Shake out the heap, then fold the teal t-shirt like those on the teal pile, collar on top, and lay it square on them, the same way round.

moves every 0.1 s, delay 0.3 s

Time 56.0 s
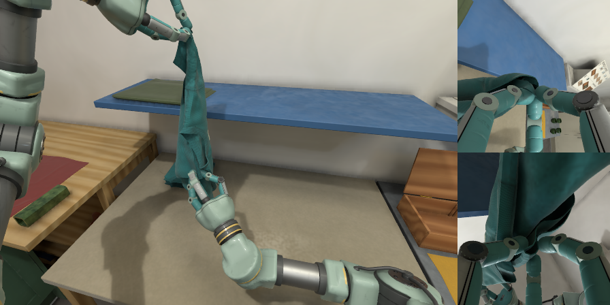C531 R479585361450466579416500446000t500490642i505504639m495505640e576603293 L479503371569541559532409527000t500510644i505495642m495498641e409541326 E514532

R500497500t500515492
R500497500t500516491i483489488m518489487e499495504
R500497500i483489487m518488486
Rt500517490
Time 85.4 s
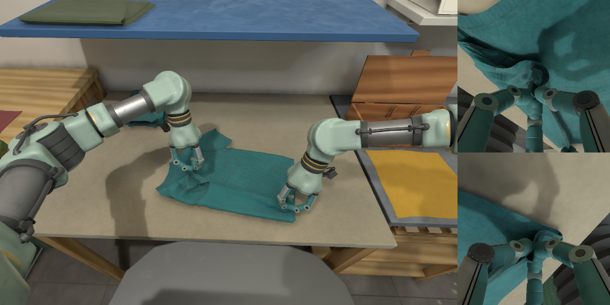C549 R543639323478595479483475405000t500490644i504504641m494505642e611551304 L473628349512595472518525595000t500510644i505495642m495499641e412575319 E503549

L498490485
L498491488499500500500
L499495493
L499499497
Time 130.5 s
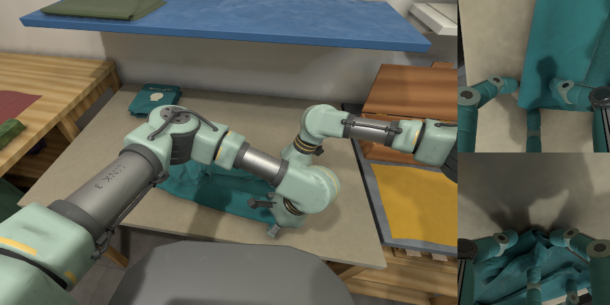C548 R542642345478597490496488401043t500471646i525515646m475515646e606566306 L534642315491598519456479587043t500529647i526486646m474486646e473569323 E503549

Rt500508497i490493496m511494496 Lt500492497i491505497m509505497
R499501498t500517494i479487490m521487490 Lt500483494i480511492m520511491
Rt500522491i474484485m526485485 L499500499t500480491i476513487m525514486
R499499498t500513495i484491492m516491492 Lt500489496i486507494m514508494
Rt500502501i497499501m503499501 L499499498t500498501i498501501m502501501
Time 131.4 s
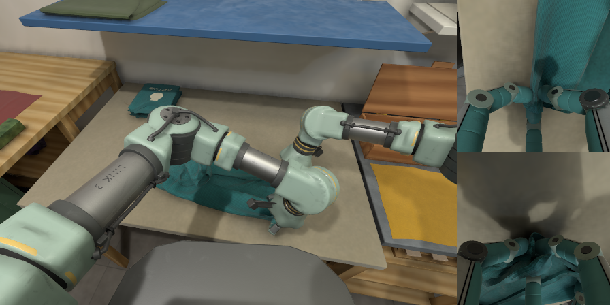C549 R542643345478597489496488401009t500485643i510505642m490505642e606567306 L533643315491598519456479587008t500515643i510495641m491494641e473569323 E503549

L499502500t500501501i503498502m497498502
Rt500497502i502501502m499500501 L498502500t500502501i503498502
hold
R499502498t500495502i504502502m497502500 Lt500503502i505497503m495497503
Rt500492502i507504502m495503501 Lt500506501i507496503m492496503
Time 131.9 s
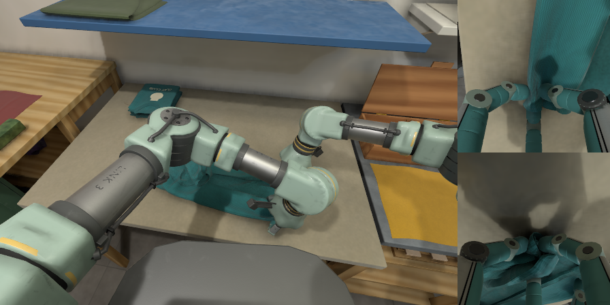C548 R542643345478597490495489401014t500485644i513507644m486508645e606567306 L533643315491598519456479587013t500516645i512493643m488493643e473570323 E503549

R499501498t500490502i508505502m494504501 L499501500t500508501i509495503m491495503
Rt500490503i509505503m495503501 Lt500508501i510494503m490494503
Rt500490503i509506503 Lt500506501i511494504m489494504
R500502499t500494503i505503502m501500500 Lt500501500i506496503m494496503
Rt500500501i497498500m507496498 Lt500494498i498501500m502501500
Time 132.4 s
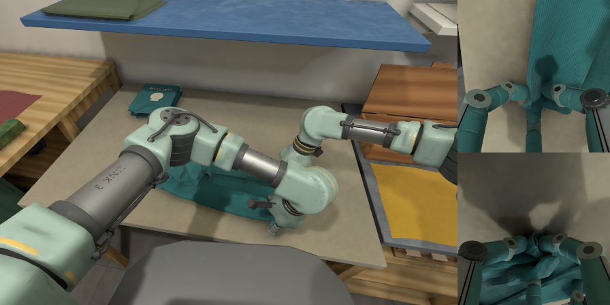C548 R542643345478597490496488401024t500481644i516509644m480511646e606567306 L534643315491598519456479587022t500523646i515492644m486492644e473570323 E503549

R500502499t500507498i490494496m514492494 Lt500487495i490506496m510506496
Rt500512495i483490491m519489489 L499501499t500482493i482510491m518510491
Rt500513494i483490490m517490489 Lt500483492i480511488m520511488
Rt500510496i487492493m513492493 L499499499t500487494i484509490m516509490
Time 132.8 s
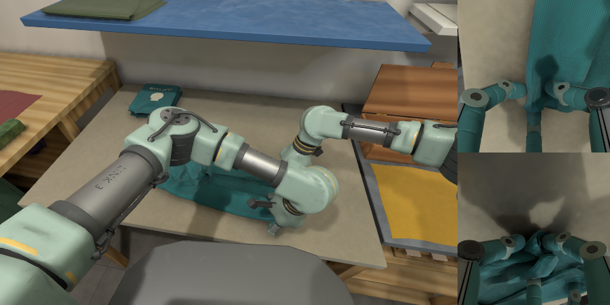C548 R542643345478597490496488401019t500482644i514509644m485509645e606567306 L534643315491598519456479587018t500519645i514493643m486493643e473570323 E503549

Rt500506498i490495495m510494495 L499500498t500491496i488505494m511505494
R499500498t500505498i492496496m509496496 Lt500494498i492503497m507503497
R499501499t500503500i495498498m506497498 L499500499t500497500i495501499m504501499
Rt500501501i498500500m503499500 Lt500499501i498500501m501499501
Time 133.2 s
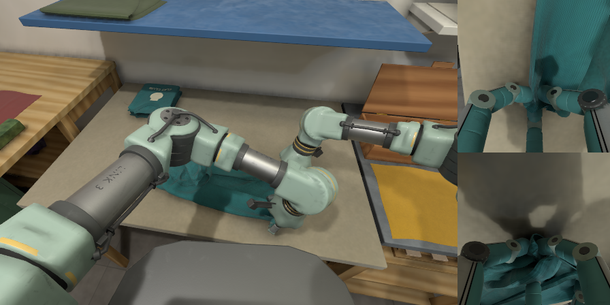C549 R542643345478597489496488401006t500487643i509504642m490505642e605567306 L533644315491598519456479587004t500513643i508497641m492497641e473570322 E503549

Rt500499502i500501501m501500501 L499501500t500500501i500499501m499499501
Rt500498502i501501501m500500501 Lt500501501i501498501m499498502
Ri499500500m501499500 Lt500501501i501498502m498498502
Ri499500500m501499500 Lt500502501i502498502m497498502
Rt500500501i497498500m503498499 L498501499t500502502i504497503m495497503
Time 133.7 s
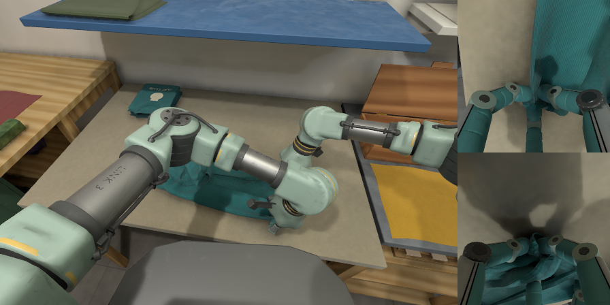C548 R542643345478597490496488401008t500488644i510506644m490506644e606567306 L534644315491598519456479587006t500514644i509496643m491496643e473570323 E503549

Rt500506497i490494495m511494494 Lt500497499i497501499m503501499
Rt500513493i482490488m519489487 Lt500490495i488506493m512506493
R499501498t500512494i483490489m518490489 Lt500485492i483509489m518509489
Rt500514493i481489487m520489487 Lt500484491i481510487m519510487
R499501498t500517490i477487482m524486482 Lt500481489i477512483m522512483
Rt500518489i476486481m525485480 Lt500481488i476512482m523512482
hold
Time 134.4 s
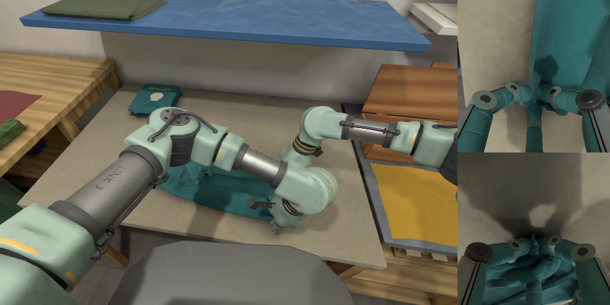C549 R542643345478597489496488401005t500489643i508505643m491506644e606567306 L533644315491598520456478587003t500512644i508497643m493497643e473570323 E503549

Rt500518489i476486481
hold
Lt500481489
hold
hold
R498502498 L499501499
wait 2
R499500498 L499500498
R499499498499500499500 L499499498
R499496498 L499496498
R498493499 L498492499499500499500
R498488499500500499500t500516491i478488484m523487483 L498488499
R498484499499500498500t500510495i485492491m516491490 L497485499500499498500
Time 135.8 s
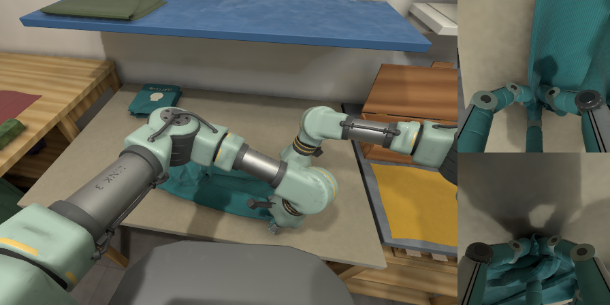C549 R542643345478597489496488401005t500489643i508504643m491505644e605567306 L533644315491598520456479587003t500512644i508496643m493497643e473570323 E503549

R497481499t500506498i491495495m510494495 L496482499
R496479500499500498500m510494494 L494480500500499498500
R495477500499500498500i490495494m511494494 L494477501499499498500
R495476501499499497500 L493477500499499498500
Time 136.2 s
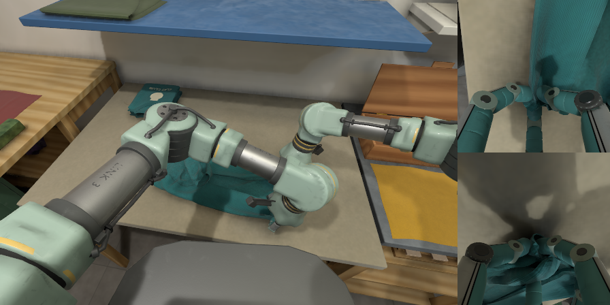C549 R541639344480597488495487401005t500489644i509504644m491505644e605564307 L533640315492598519455480587003t500511644i508496643m493497643e471566324 E503549

R494476501t500507496i489494494 L492476501500499498500
R493477501499499498500 L491477501
R491478501 L490477502500499498500
R489477502499500498500 L489477502
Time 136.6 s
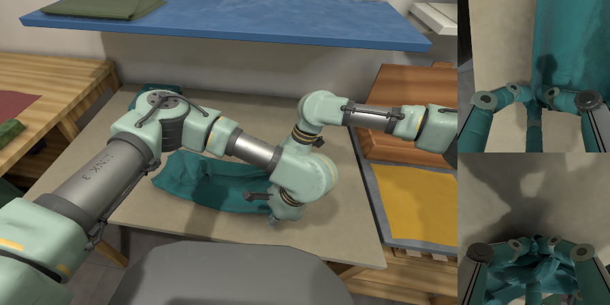C549 R540632345482598487495486401006t500489645i509504644m490505645e603558309 L531632315494598518454481587003t500511644i508496643m493497643e468560325 E503549

R487478503 L487478503e484488504
R486478504499500498500 L486478503500500499500
R485479504 L485479504500499499500
R485479504499500499500 L485479504500499498500
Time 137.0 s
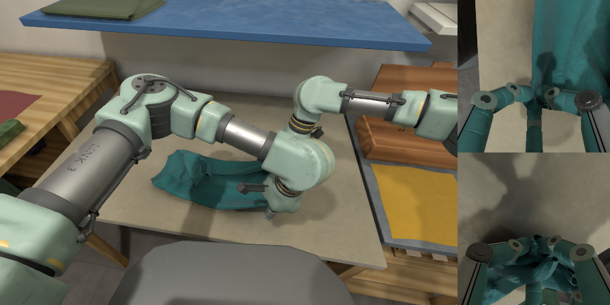C549 R537623346484598486495485401006t500488644i509504644m490505645e600553311 L527624317496598518453482586003t500511644i508496643m493497643e464553327 E503549

R483481504499500499500 L485480504
R484481504 L484481504500500498500
R483482504499500498500 L483482504
R483482504 L482482504500499499500
